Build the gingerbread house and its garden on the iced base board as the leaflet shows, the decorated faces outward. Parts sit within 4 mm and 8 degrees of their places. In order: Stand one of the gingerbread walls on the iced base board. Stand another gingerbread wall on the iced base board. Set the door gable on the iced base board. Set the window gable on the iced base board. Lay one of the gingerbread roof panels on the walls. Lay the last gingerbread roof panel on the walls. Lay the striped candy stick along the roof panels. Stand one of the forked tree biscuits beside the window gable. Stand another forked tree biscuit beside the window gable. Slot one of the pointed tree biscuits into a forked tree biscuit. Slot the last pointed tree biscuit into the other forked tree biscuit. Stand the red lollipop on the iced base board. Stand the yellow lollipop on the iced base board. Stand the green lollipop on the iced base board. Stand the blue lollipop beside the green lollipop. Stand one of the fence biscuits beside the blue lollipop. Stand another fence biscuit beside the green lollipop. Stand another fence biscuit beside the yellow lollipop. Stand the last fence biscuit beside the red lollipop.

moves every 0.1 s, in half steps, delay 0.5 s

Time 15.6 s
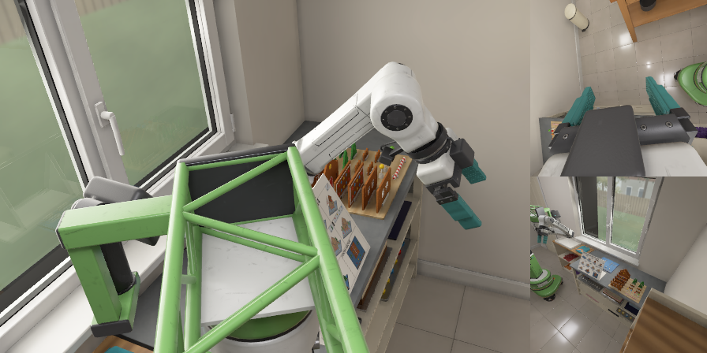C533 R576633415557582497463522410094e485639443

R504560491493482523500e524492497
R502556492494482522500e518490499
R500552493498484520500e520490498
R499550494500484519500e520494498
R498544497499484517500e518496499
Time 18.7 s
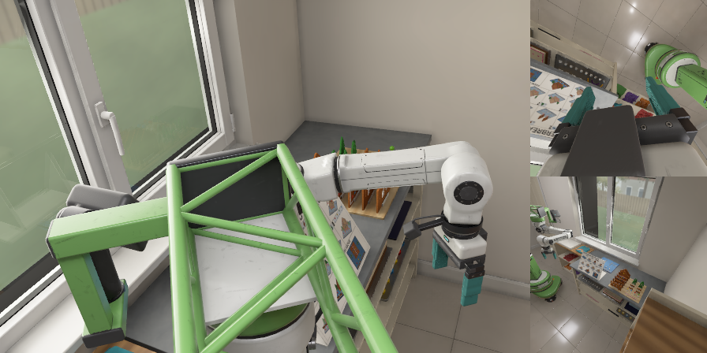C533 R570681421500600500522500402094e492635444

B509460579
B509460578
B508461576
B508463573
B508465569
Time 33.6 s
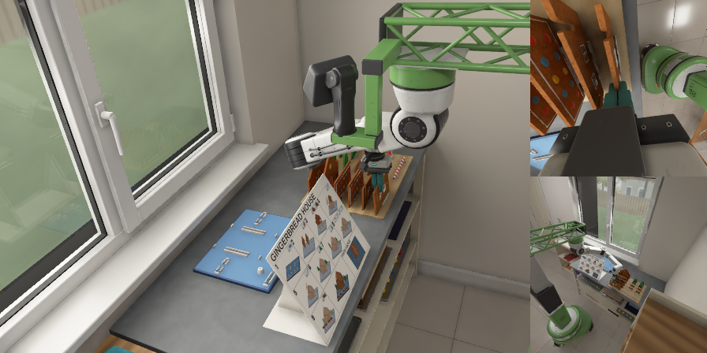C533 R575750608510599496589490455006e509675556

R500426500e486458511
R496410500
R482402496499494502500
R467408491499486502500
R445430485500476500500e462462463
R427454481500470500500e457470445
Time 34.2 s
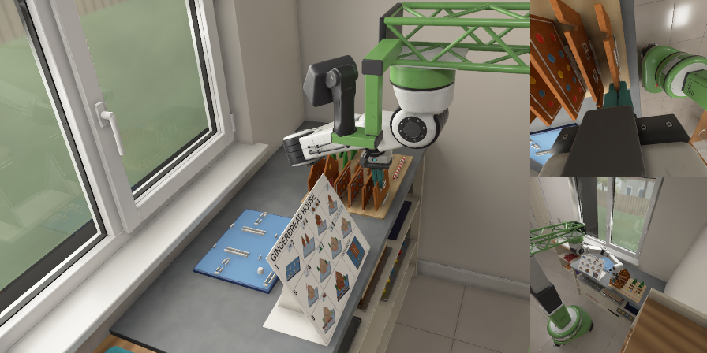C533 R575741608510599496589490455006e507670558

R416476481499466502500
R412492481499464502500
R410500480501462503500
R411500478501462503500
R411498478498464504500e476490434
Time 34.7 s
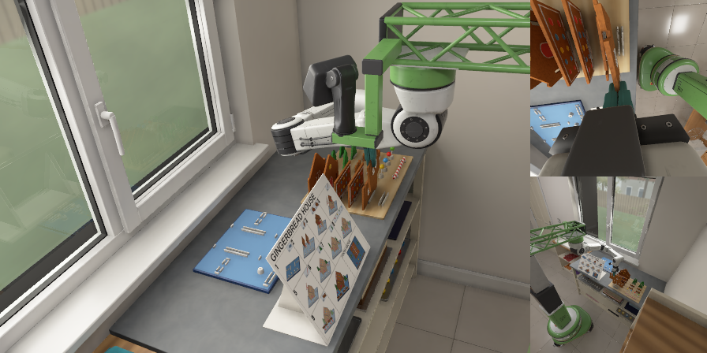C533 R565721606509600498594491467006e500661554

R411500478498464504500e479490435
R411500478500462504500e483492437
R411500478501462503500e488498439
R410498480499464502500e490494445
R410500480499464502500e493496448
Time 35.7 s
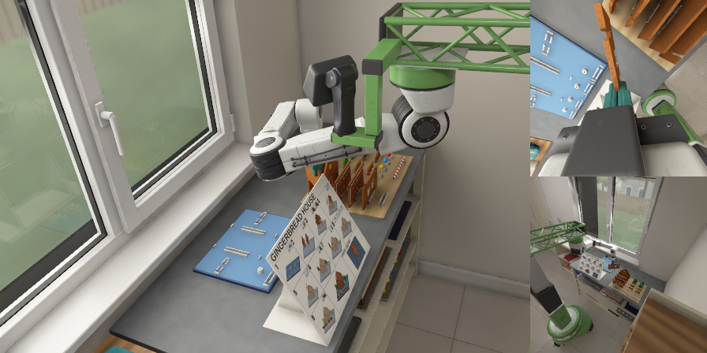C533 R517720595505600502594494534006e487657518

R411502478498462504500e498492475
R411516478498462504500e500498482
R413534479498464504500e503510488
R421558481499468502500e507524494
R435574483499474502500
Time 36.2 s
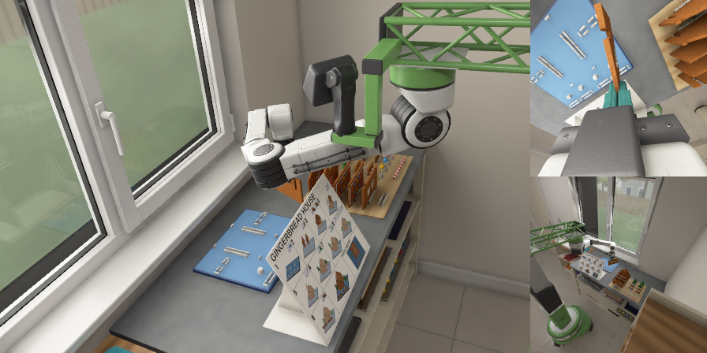C533 R493720589503600502577497564006e486657507

R455582488499482502500
R472578494499488502500
R488560497
R498538499
R502516501
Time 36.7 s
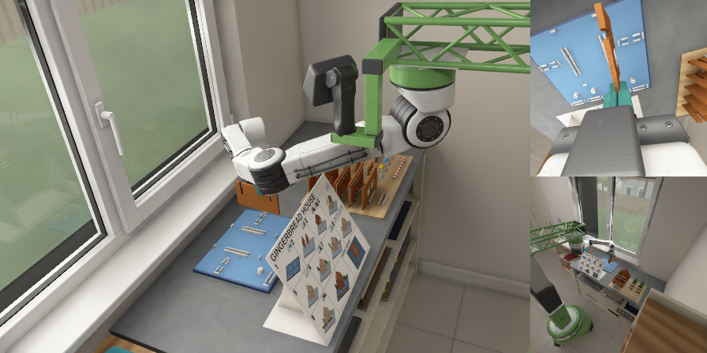C533 R471729584501600501552499585006e486658503

hold
hold
hold
R504500497
R506502496
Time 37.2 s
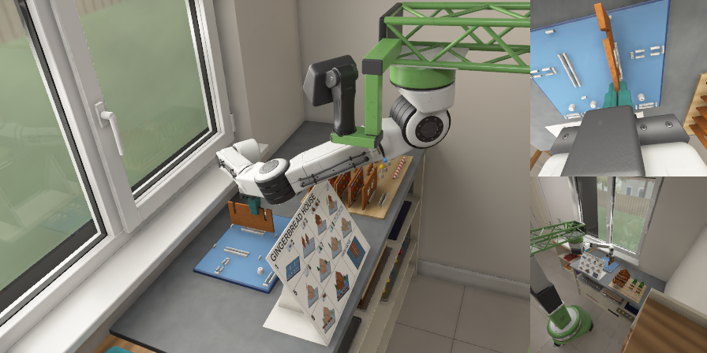C533 R465745583500600500545500589006e489668505

R504506495
R503508499
R500510500
R500510500e499498502
R502510501
R503508499
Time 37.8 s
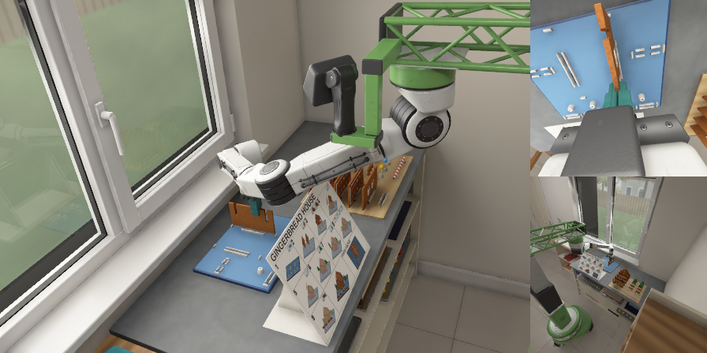C533 R466746582500600500546500589006e489668505

hold
hold
R502500501
hold
R502500501500500500512
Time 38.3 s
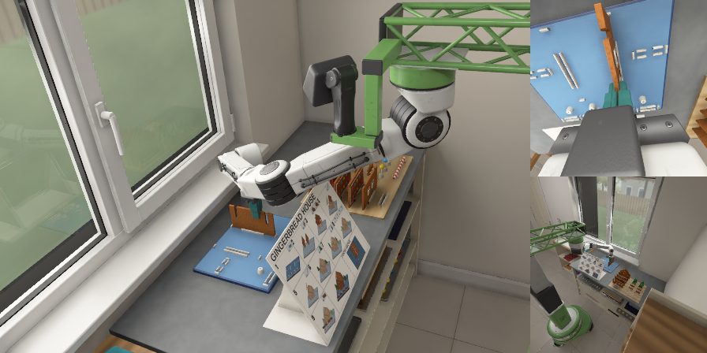C533 R466749582499600500546500589006e490669505

hold
hold
hold
hold
hold
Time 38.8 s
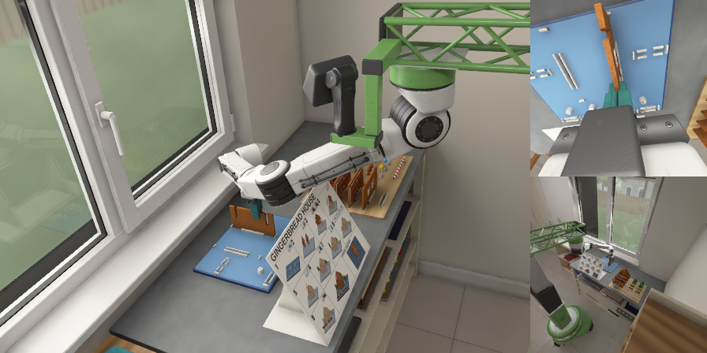C533 R466749582499600500546500589006e490669506

hold
hold
hold
R501472498
R501442498500500500508
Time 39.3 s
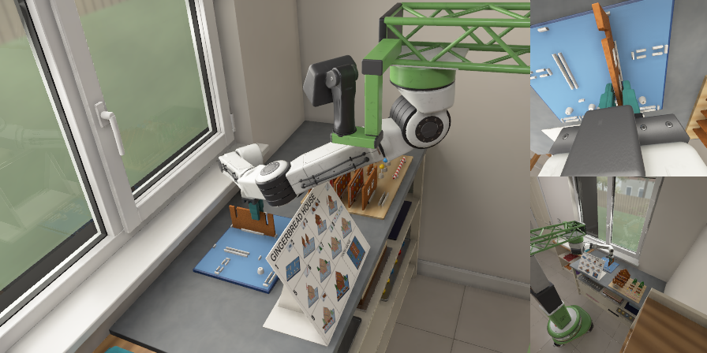C533 R466749582499600500546500589018e490669506

R507416503500504500500
R519410507500508500500e485452491
R538426513500518500500
R560452519498526499500
R574476526498532499500
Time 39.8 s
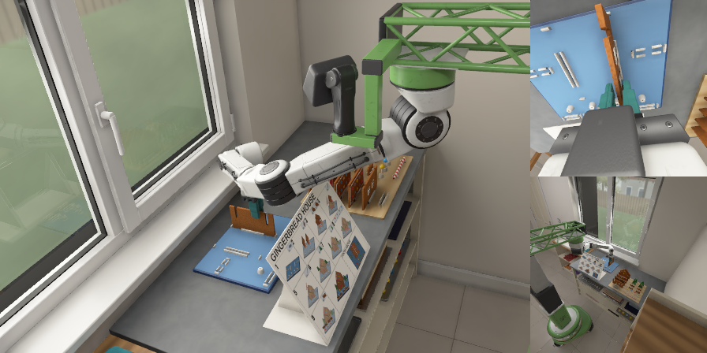C533 R466745582499600500546500589018e489668505

R581490529500536500500
R583500530501538498500e500500524
R585500531499538497500e500498533
R583498530500538500500e500498538
R586500529500538500500e502502538
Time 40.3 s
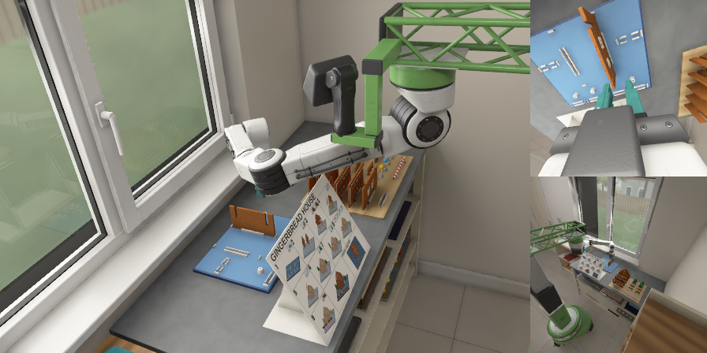C533 R478727586499600500561500579026e486659504

R584500528500538500500e504502544
R583500530500538500500e506502549
R583500530500538500500e507502552
R585500531499538497500e510502555
R584498528499538497500
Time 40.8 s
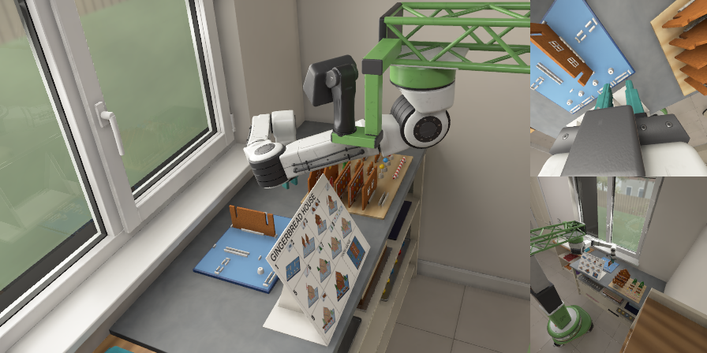C533 R498727593499600501583500556026e486658511

R584500528500536500500
R584500528500536500500
R583500530500538500500
R583498530500538500500e523496568
R583498530500538500500e527494570
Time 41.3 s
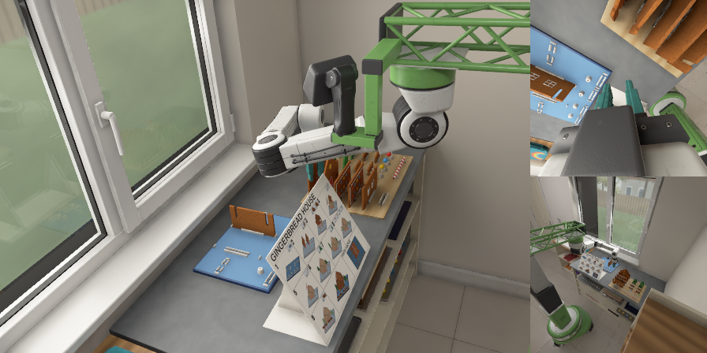C533 R521727601500600500597500523026e488659524

R583498530500538500500e533498571
R583502530500536500500e537502568
R578512527500534500500e539506562
R569526523501530498500e539512554
R550546517501522498500
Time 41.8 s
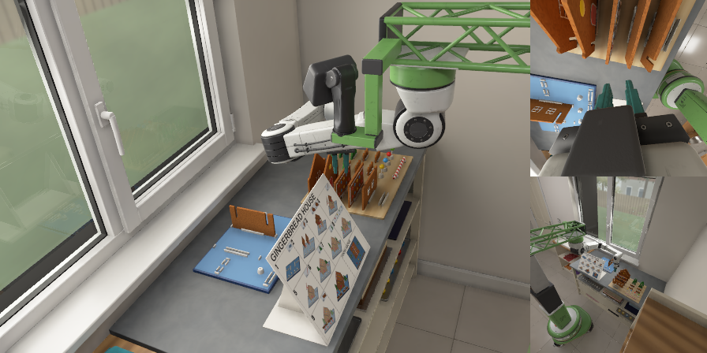C533 R543727609500600500599500489026e493659541

R531560510500514500500
R515552505
R505534503
R500516500
hold
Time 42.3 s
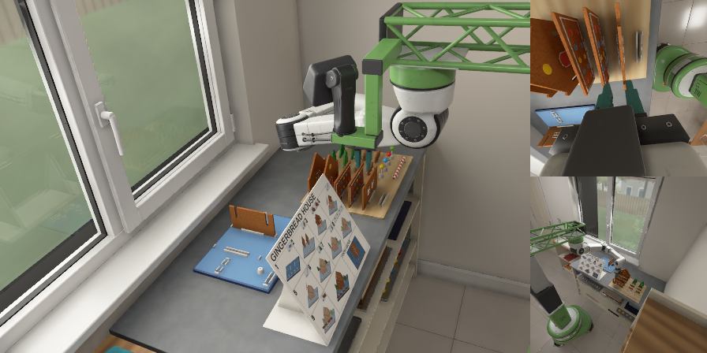C533 R563731616500600500591500459026e503660559

hold
hold
R500520500
R500540500
R501544498
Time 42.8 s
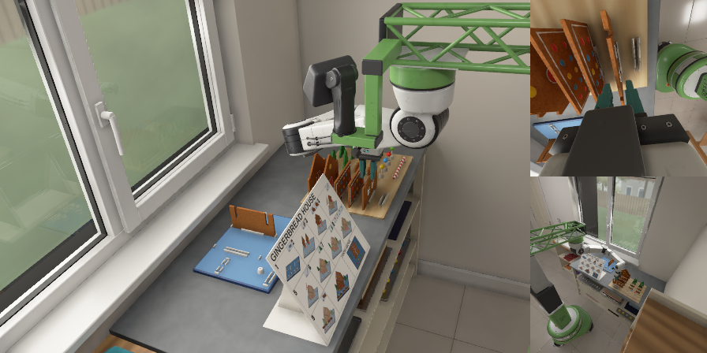C533 R566741617500600499589500455026e508666561

R501532498
R500518500
hold
hold
R500498500502502501474
hold
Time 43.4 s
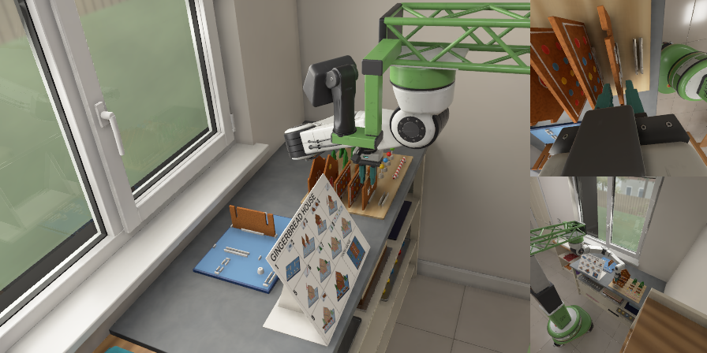C533 R566748617500600499589500455026e509671560

R501500498500500500500
Re499494502
R500500500
hold
hold
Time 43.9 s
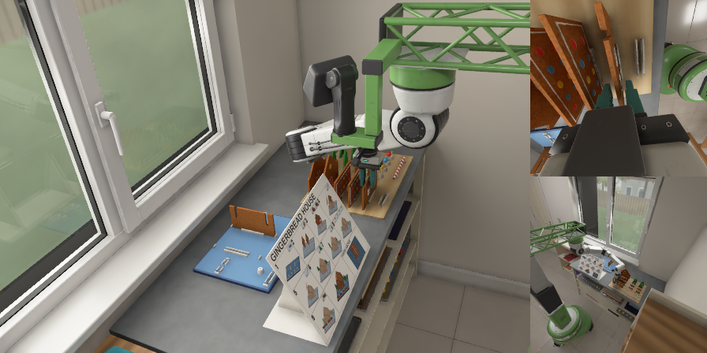C533 R566750617500600500589500455026e509671560

hold
hold
hold
R500476500
R500452500
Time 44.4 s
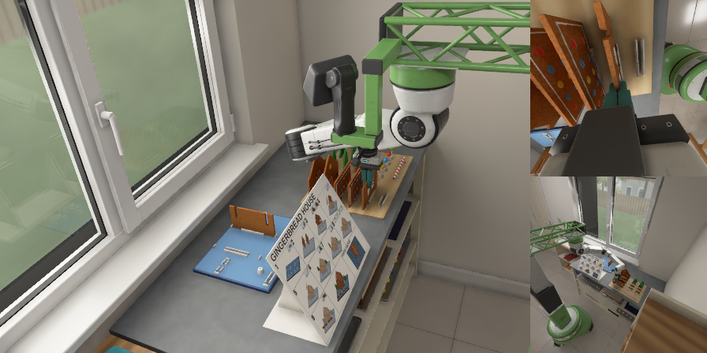C533 R566750617500600500589500455006e509671560

R500424500
R496406498e480450504
R484404492500506500500e472444494
R467420485500512500500e464450477
R442446473498522499500e457462456
R418470462498530499500e450472432
R403488457500534500500e447476416
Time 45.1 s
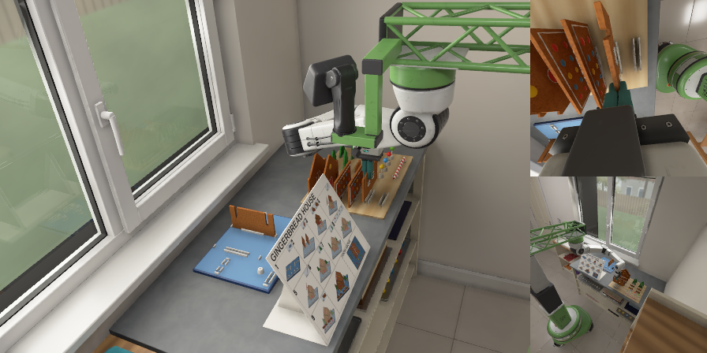C533 R566735617500600500589500455006e506663561

R398496453500536500500e453478412
R397498452500538500500e460480411
R397500452500538500500e465482409
R398500455500536500500e472478414
R398498455499536502500e477480417
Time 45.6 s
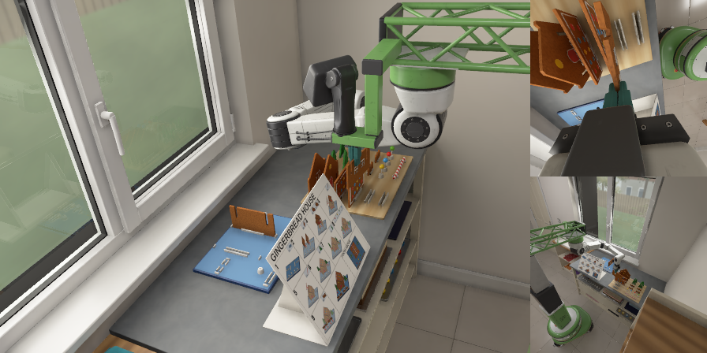C533 R552722610500600500579500439006e497655552

R396498454499538502500e483480419
R397500452500538500500
R398500455500538500500
R398498454500538500500
R396498454499538502500
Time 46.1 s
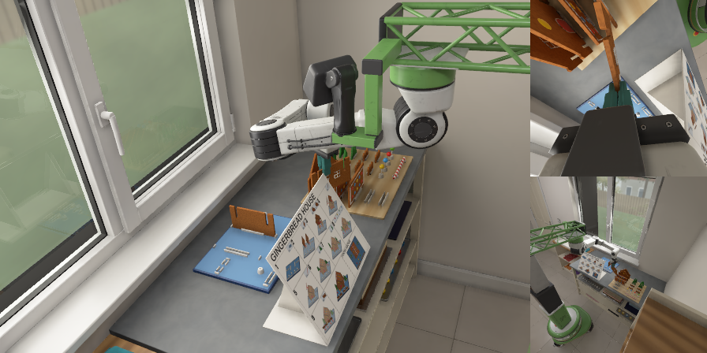C533 R524722598500600500554500416006e487649528

R397498452502538501500e500486447
R398500453502538501500e501484450
R398500453500536500500
R398498454499538502500
R398500454500538500500
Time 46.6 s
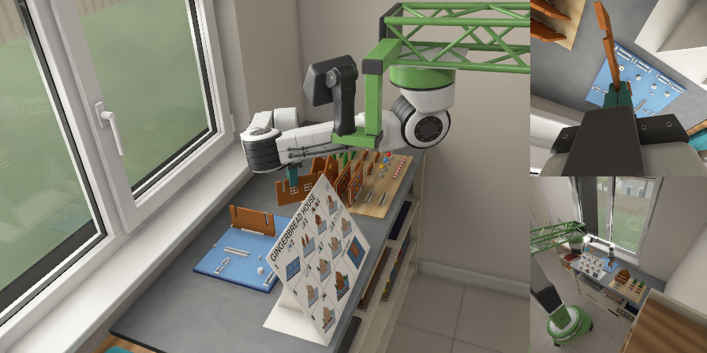C533 R493722584500600500518500402006e484645504

R398508453500538500500
R400522454501536503500e502512490
R410542460501532503500e503524504
R423562466500528500500e505540513
R446578475500522500500e504546520
